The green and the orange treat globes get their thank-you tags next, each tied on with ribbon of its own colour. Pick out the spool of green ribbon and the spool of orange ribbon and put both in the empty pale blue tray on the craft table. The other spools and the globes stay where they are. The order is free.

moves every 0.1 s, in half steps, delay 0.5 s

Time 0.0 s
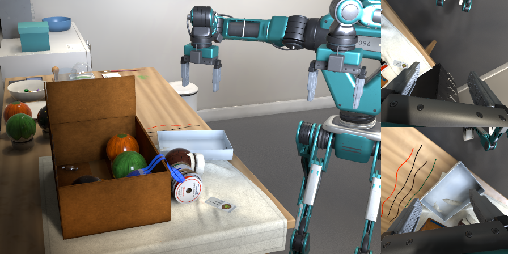C523 R513621598500600500590500456094e525588667 L589601511500600500590500456094e662557513

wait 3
R498502499500502500500
R499504497
R499506497498504499500
R498506495e500510496
R498508495498506499500e500514500
R497508492497508501500e500510500
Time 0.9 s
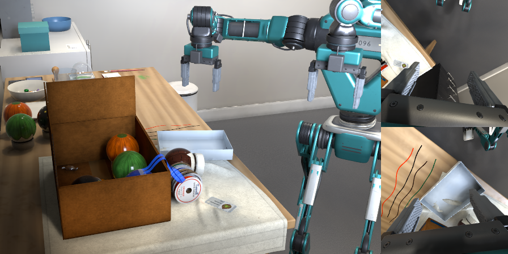C523 R512622598500600500589500455094e525588667 L590601511500600500590500456094e662557513

R499510493497506501500e500514496
R498510490496506498500e499514493
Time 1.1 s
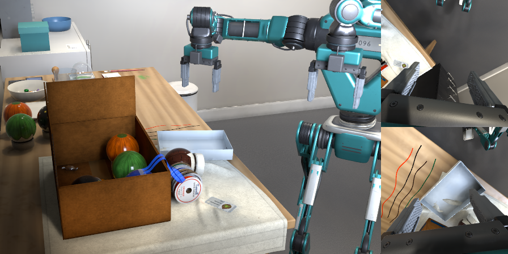C523 R512622598500600499589499454094e525588667 L590601511500600500590500456094e662557513

R498512488496508498500e499510497
R499514487496508498500e499516493
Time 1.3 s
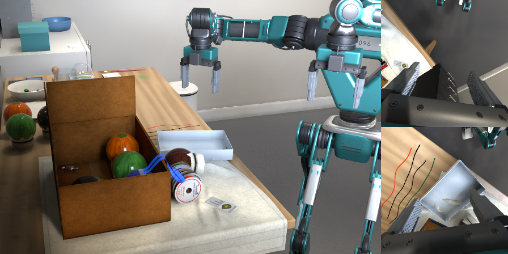C523 R512623597500600498588499452094e525590667 L589601511500600500590500456094e662557513

R498514484496508500500e499518493
R499514482496508500500e498514490
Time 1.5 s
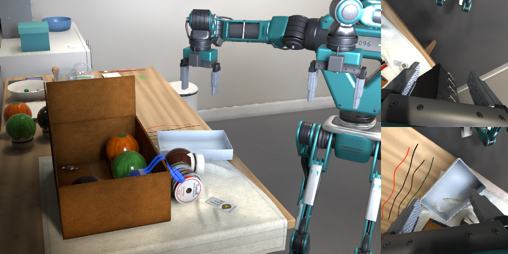C523 R512624596500600498587499450094e525591667 L590601511500600500590500456094e662557513

R500516480496508498500e496516488
R501514477494508498500e495516485
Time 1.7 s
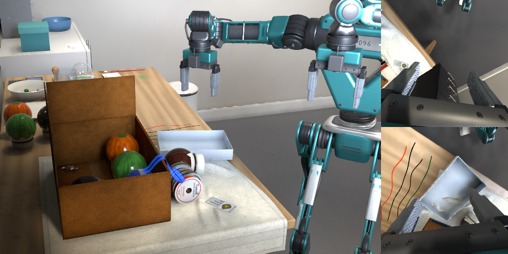C523 R512625595501600496585497447094e525592666 L590601511500600500590500456094e662557513

R502514475496508500500e495516485
R503514471496508500500e494516482
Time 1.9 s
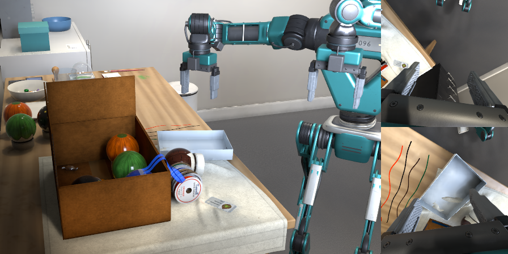C523 R511627593501600494583496445094e525594665 L589601511500600500590500456094e662557513

R502512468496506500500e493516480
R503512467496506500500e493516480
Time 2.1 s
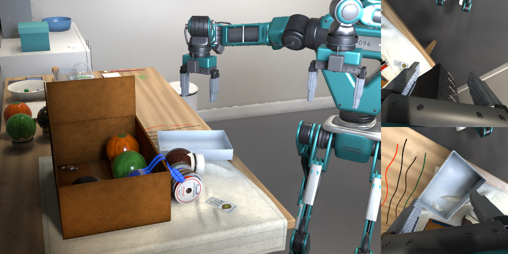C523 R511629591501600493582495442094e524596664 L590601511500600500590500456094e662557513

R506510466496506500500e493512480
R507510464495504502500e493510475
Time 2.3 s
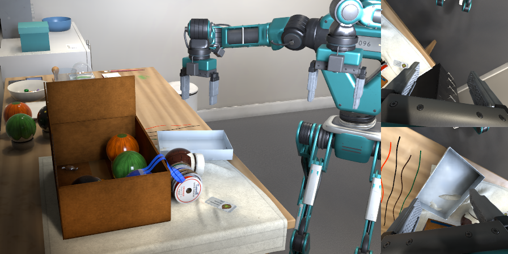C523 R512630588501600492580494440094e524598662 L590601511500600500590500456094e662557513

R505508461495504502500e492510473
R505506461497504503500e491506470
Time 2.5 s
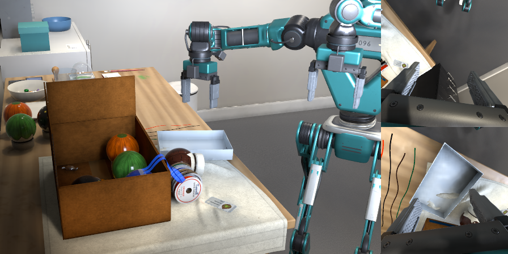C523 R512632585501599490578493438094e523599660 L590601511500600500590500456094e662557513

R505502461496504505500e491502470
R505500461496502505500e491502470
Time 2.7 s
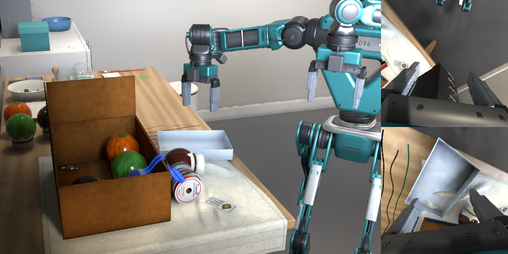C523 R513633581500599488577492436094e522600657 L590601511500600500590500456094e662557513

R505500463496502505500e491496470
R502498464497504507500e490490476
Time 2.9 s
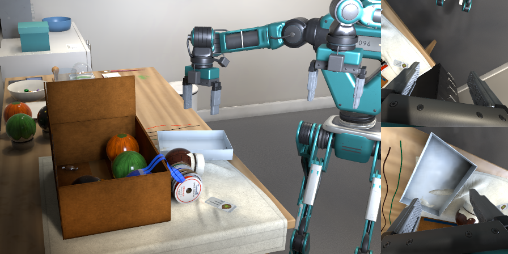C523 R513634577499599486576492435094e521601654 L590601511500600500590500456094e662557513

R501496466496502509500e491488475
R503494467497502507500e491488475
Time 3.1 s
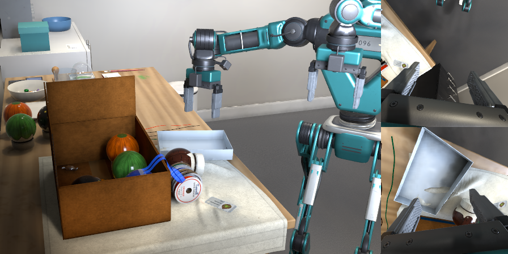C523 R514634572497599485575492434094e520602651 L589601511500600500590500456094e662557513

R502492468497502507500e492488477
R499490471496502509500e493486480
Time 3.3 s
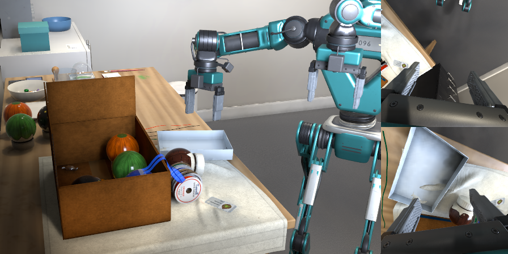C523 R514634568495599484574493434094e519601647 L590601511500600500590500456094e662557513

R497490475498502510500e493484480
R499490478499502508500e494482478
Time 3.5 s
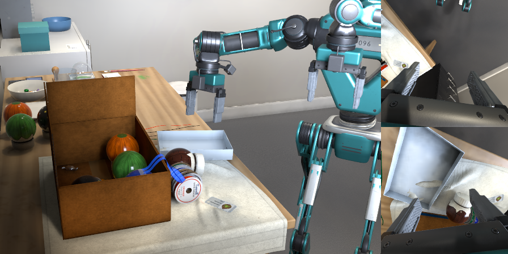C523 R514634564491598483574495433094e518600644 L590601511500600500590500456094e662557513

R499490478497502507500e495482481
R495490481497502507500e496484483
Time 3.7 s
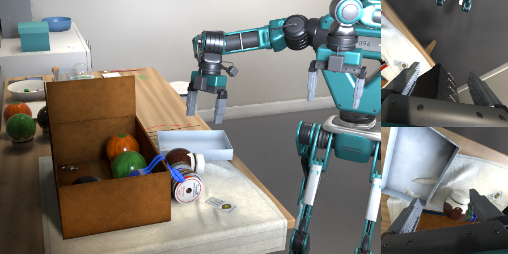C523 R515633561489598482573496432094e517599641 L590601511500600500590500456094e662557513

R494490484499502508500e496486488
R495492487499502508500e497484486
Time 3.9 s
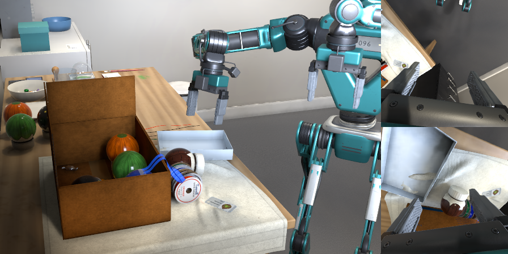C523 R514632558485597482573499432094e516597639 L590601511500600500590500456094e662557513

R496492488499502508500e497486492
R496492490498502506500e498488495
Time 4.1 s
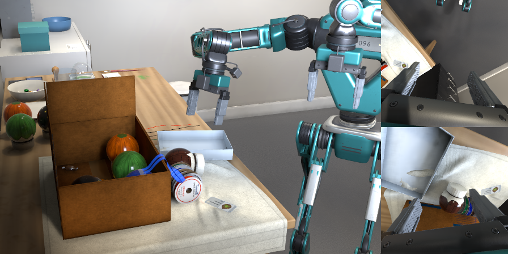C523 R514631555482596481572500431094e516595637 L590601511500600500590500456094e662557513

R497492492498502504500e499490493
R496494494498502504500e499492497
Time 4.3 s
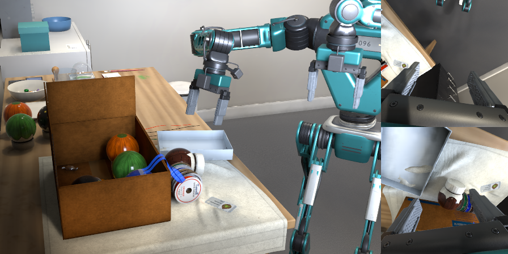C523 R514630554479596481572502431094e515594635 L589601511500600500590500456094e662557513

R498496495e499494497
R499498497501500503500e499496497
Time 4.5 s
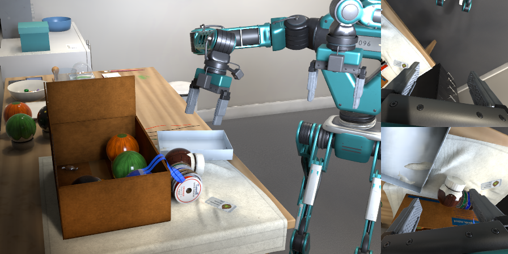C523 R513629552475595480571504430094e515592634 L590601511500600500590500456094e662557513

R498498499
hold
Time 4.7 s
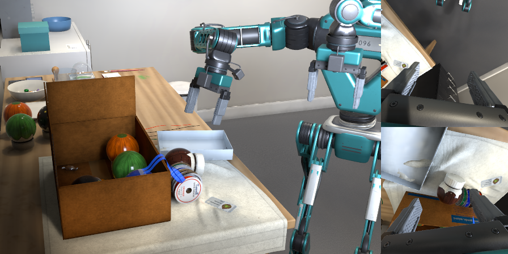C523 R513628551474594480570505429094e515591633 L590601511500600500590500456094e662557513

hold
R501506472494506504460
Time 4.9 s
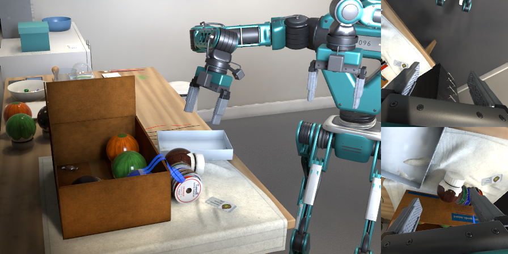C523 R512628551473594480570505429094e515590633 L590601511500600500590500456094e662557513

R500514444490512509460
R499522419488516512460
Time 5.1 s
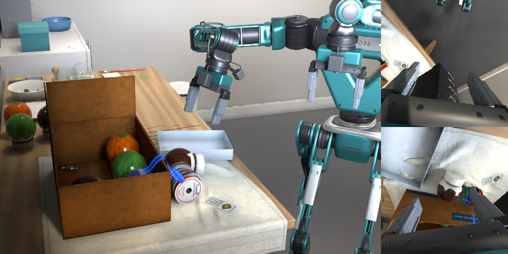C523 R512627551472594480570506429094e515590633 L590601511500600500590500456094e662557513

R498524406485518515460
R500524402484520517460
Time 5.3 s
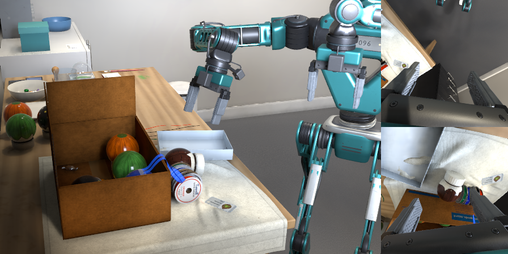C523 R512627551472594480570506429094e515590633 L590601511500600500590500456094e662557513

R499522400484520517460e523518410
R499522400484520517461
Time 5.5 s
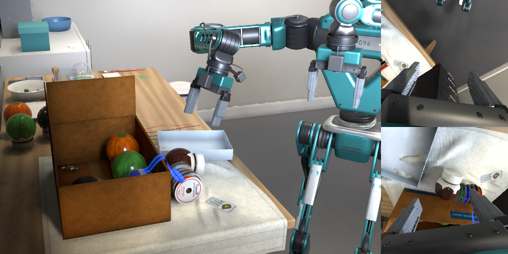C523 R512629544468592478567505426090e515592627 L590601511500600500590500456094e662557513

R499520404484520517500
R499520419486516514500
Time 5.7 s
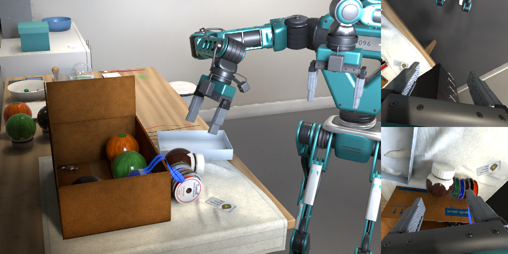C523 R512631534461589476561505421072e516595618 L589601511500600500590500456094e662557513

R500514437490510509500
R499508467
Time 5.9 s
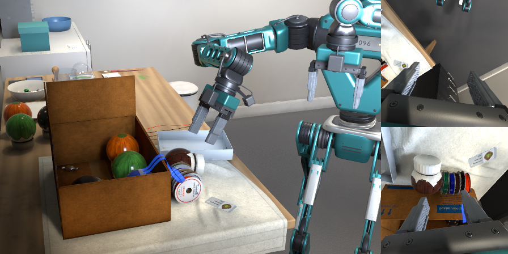C523 R512634523454585474554504416054e518597608 L590601511500600500590500456094e662557513

R500502489
R500500500497500501500
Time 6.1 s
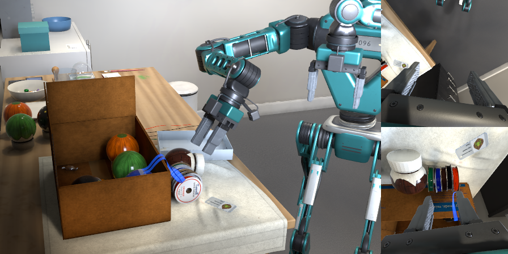C523 R512636513447580474547502412036e522599598 L590601511500600500590500456094e662557513

hold
hold
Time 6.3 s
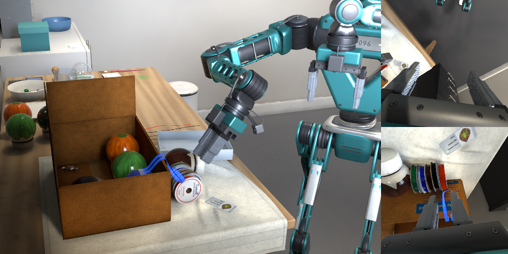C523 R512638505443577473543501410024e526601592 L590601511500600500590500456094e662557513

R468514482
R440530466500502500500
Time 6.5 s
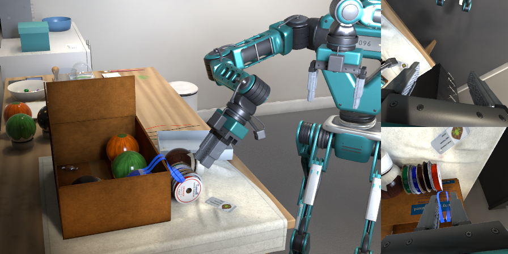C523 R512639504442577473543500410024e527601591 L590601511500600500590500456094e662557513

R445538470
R464536483
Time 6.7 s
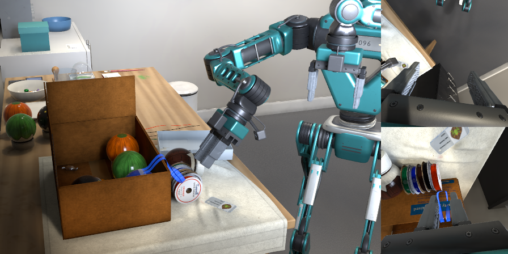C523 R512638504442576472543500410024e527601591 L590601511500600500590500456094e662557513

R480528491
R493520497
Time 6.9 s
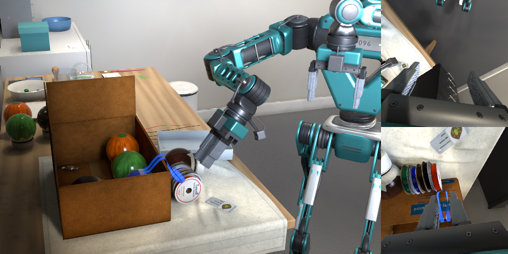C523 R509640503442576472543500410024e527601590 L590601511500600500590500456094e662557513

R508510501e497498501
R519502506
